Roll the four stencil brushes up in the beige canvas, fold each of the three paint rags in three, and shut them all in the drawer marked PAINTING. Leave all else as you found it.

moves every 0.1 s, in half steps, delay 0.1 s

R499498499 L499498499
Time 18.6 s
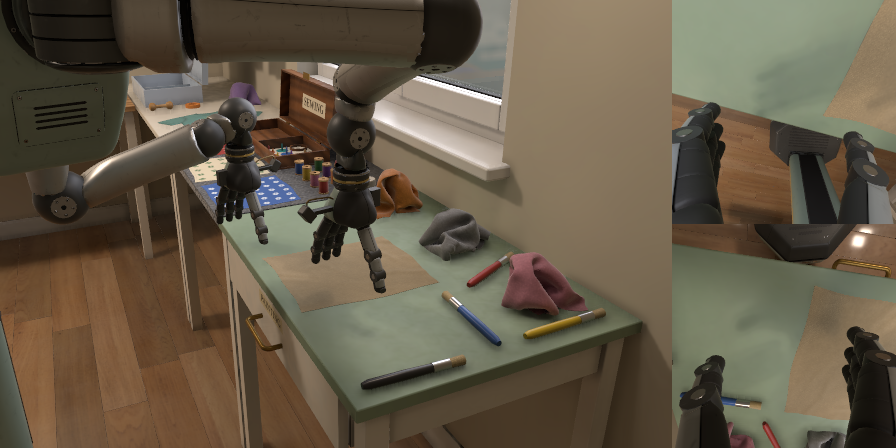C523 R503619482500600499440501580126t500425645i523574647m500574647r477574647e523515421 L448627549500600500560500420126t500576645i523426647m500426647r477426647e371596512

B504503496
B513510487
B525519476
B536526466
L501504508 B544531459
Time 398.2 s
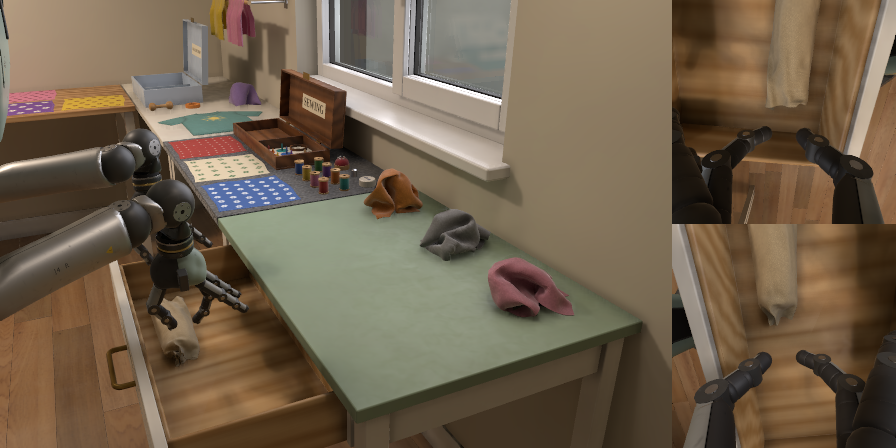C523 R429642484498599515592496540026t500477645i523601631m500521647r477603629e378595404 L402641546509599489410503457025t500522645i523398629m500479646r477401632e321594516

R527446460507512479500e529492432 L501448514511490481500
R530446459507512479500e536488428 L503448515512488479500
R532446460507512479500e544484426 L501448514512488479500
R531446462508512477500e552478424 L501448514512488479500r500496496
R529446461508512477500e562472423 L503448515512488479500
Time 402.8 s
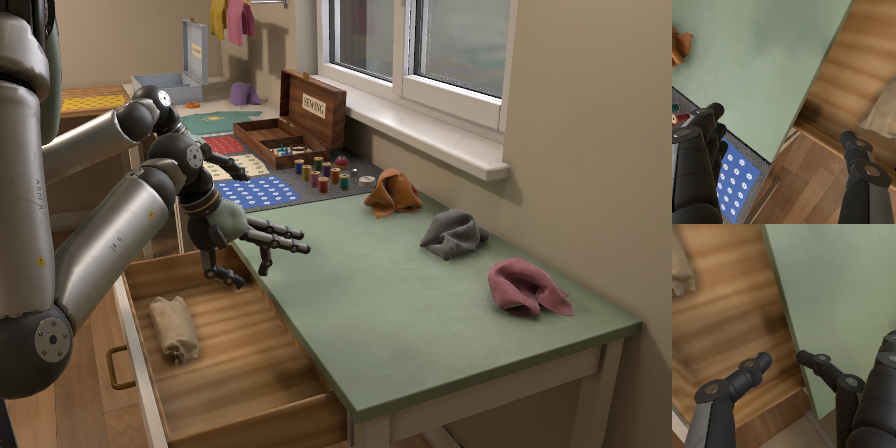C523 R460616473536590523590460519026t500477645i523601631m500521647r477603629e420583374 L434614563547587514439543433122t500571646i523431647m500431647r477430647e339594516

L587486505494474483500t500491499i500509499m500504499r500510499
L587486505494474483500t500493500i500504500m500505500r500509500
L587486505494474483500t500494500i500504500m500508500r500504500
L573488505494478485500t500494500i500506500m500506500r500505500
L537492503i500505500m500505500e528498495
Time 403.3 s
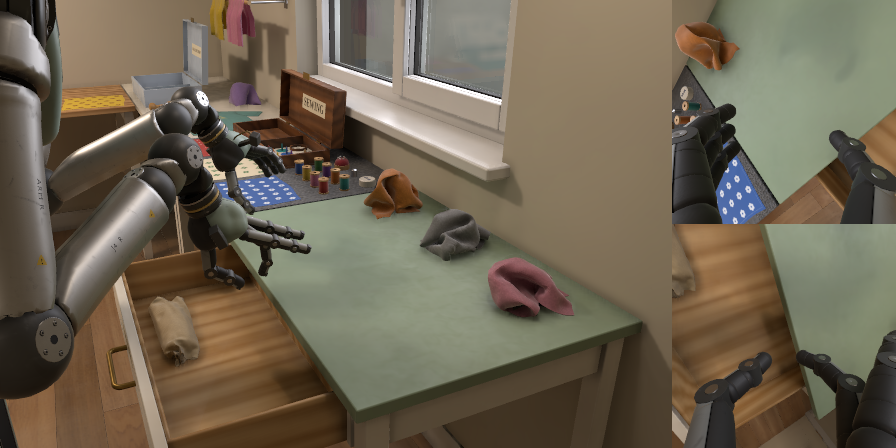C523 R460616473536590523590460519026t500477645i523601631m500521647r477603629e420583374 L458611565555581522465546419101t500559645i523442647m500441647r477444647e359596515

Lt500500499i500504500m500504500e488502516
Lt500500499e474502517
L503496502499498497500t500499500i500503500m500505500r500503500e484502512
L536494506496488491500t500497500i500505500m500505500r500505500e522500498
L559492510493482487500t500496500m500505500e548496488
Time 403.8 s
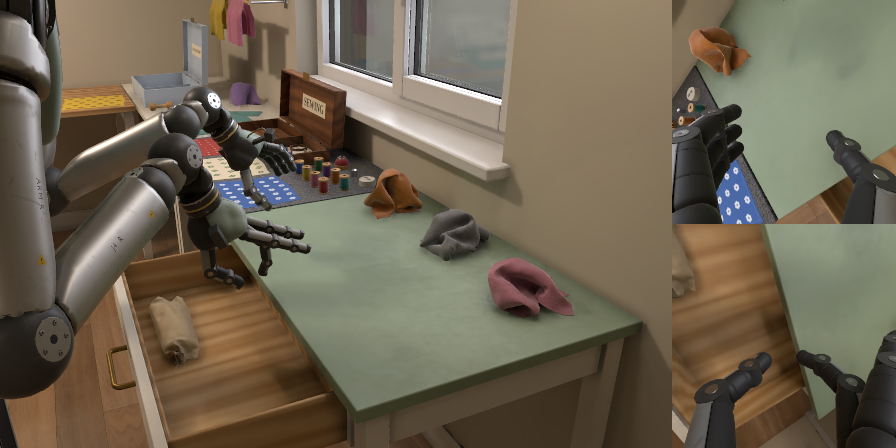C523 R460616473536590523589460519026t500477645i523601631m500521647r477603629e420583374 L464610566556579524471546416091t500556645i523448646m500447646r477448646e360596518

L543494506495488493500t500495500e529498502
L512496502499496497500e494500522
Lt500501500r500501500e478502527
L496498502t500497500i500503500m500503500r500503500e480502523
L520500514494492494500t500499500i500502500m500502500r500502500e513500493
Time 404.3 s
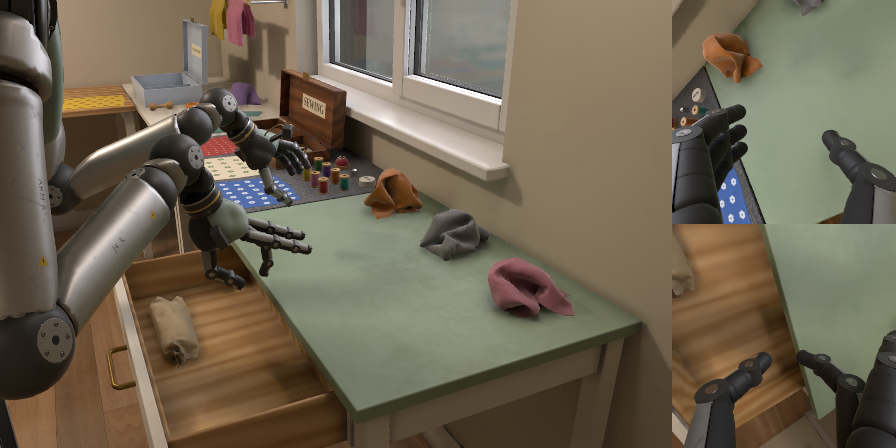C523 R460616473536590523590460519026t500477645i523601631m500521647r477603629e420583374 L472609567558577527481545413082t500552645i523452646m500452646r477452646e363596522

L545502530487484490500t500496500i500502500m500502500e555494460
L539500524489486491500t500496500i500502500m500502500r500502500e547494469
L516498509496494495500t500499500i500501500m500501500r500501500e506500506
Le482504527
L493498501t500499500e481504530
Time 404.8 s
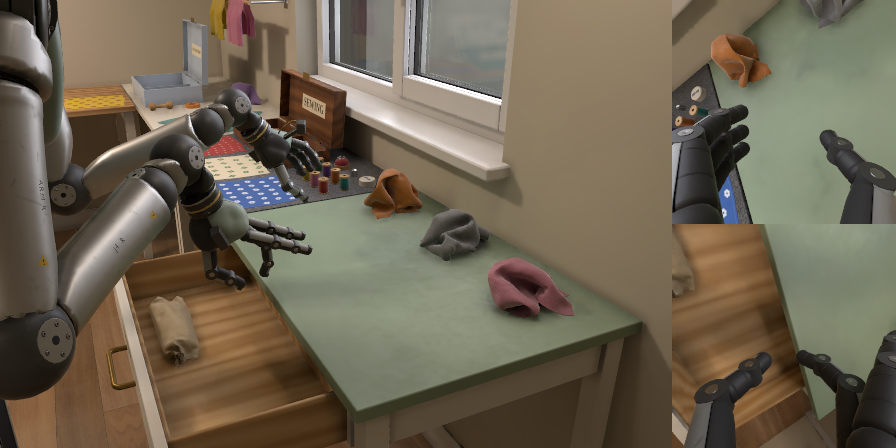C523 R461616472535591523590460519026t500477645i523601631m500521647r477603629e420583374 L480609572560575527491540409077t500549645i523454646m500454646r477454646e369595520

L510500510496496495500t500497500i500502500m500502500r500502500e503500515
L536502530489486491500
L553504544482478487500t500494500i500504500m500504500r500504500
L558504547483478486500t500498500i500502500m500503500r500502500
L545502535488482489500m500502500e551488495
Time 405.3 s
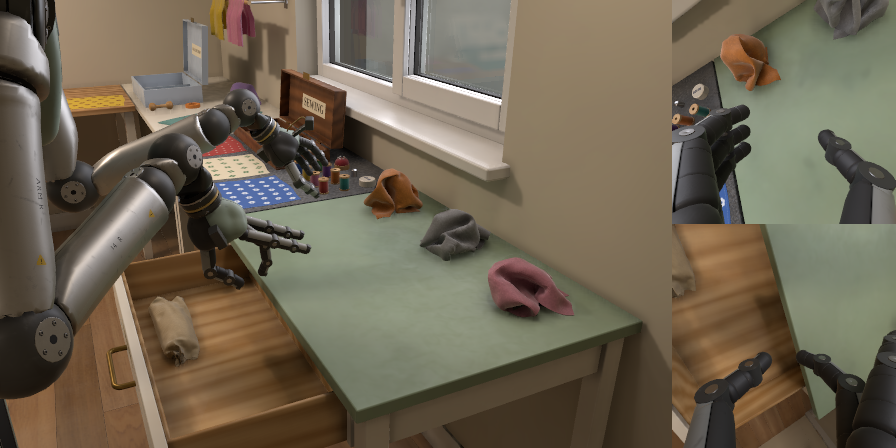C523 R460616473536590523590460519026t500477645i523601631m500521647r477603629e420583374 L486610578562574527502533406072t500546645i523456646m500456646r477456646e375595522

L518498517494492494500t500496500i500503500m500503500r500503500e511498522
Lt500499500i500501500m500500501r500501500e485504535
Lm500500501e478506538
L504500505499496497500t500499500i500501500m500501500r500501500e491502532
L528502523491488492500t500496500i500502500m500503499r500502500e526494515
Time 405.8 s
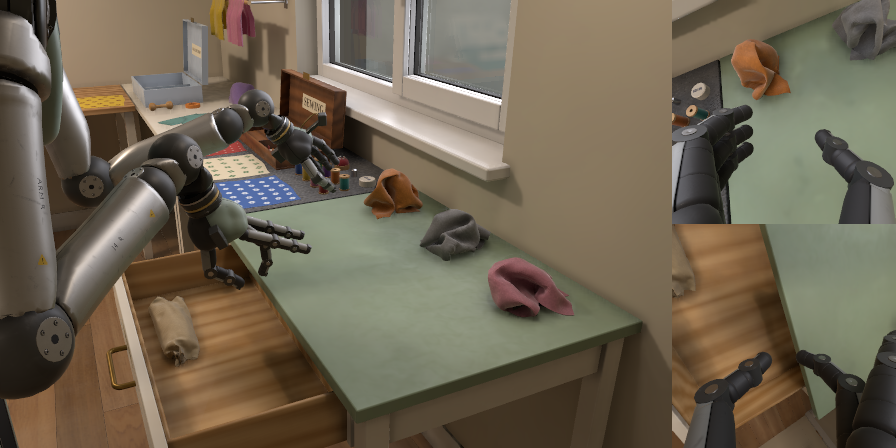C523 R460616473536590523589460519026t500477645i523601631m500521647r477603629e420583373 L492610583563572527510527404068t500543645i523458646m500458647r477459646e378594526

L551504540484482488500t500499500i500501500m500500499r500501500e555484504
L558504547483478486500t500497500i500503500m500502500r500503500
L556502548483478486500t500497500i500502500m500502500r500502500
L554502547483478486500t500499500i500501500m500501500r500501500
L551502545485478487500t500497500i500503500m500503500r500503500
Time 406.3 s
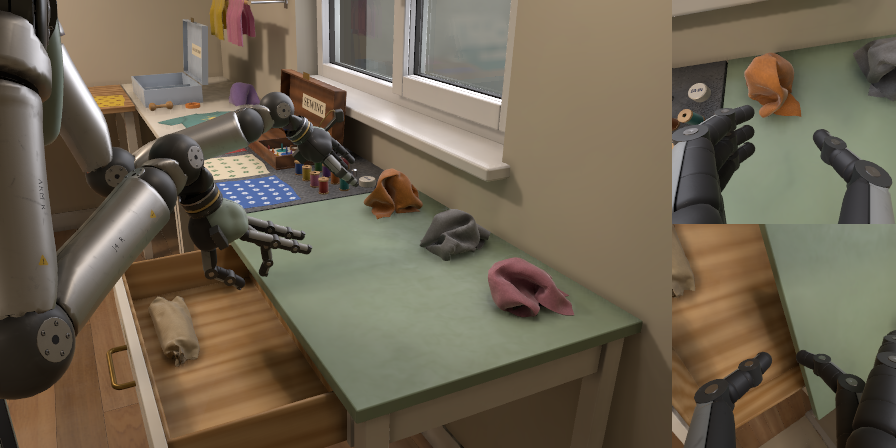C523 R460616473536590523590460519026t500477645i523601631m500521647r477603629e420583374 L505611593566570529528513405063t500541645i523461647m500460646r477461646e391590529

L542502535488482489500t500498500i500501500m500501500r500501500
L527500525491488492500t500499500
L512498511
Lt500496500i500502500m500502500r500502500
Lt500498500
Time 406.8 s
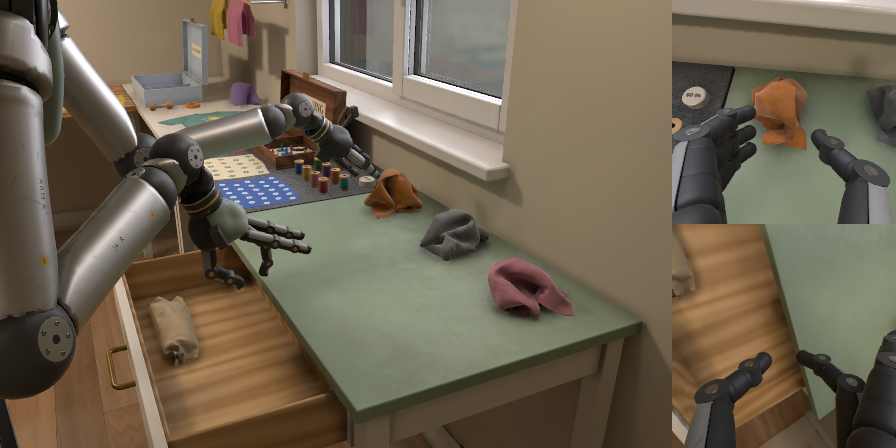C523 R460616473536590523590460519026t500477645i523601631m500521647r477603629e420583373 L515612601568567530541500409059t500539645i523462647m500462646r477462646e402584531

Lt500497500
L500502500t500499500
L503506502t500500499i500501500m500501500
L509512505t500501500
L516518509
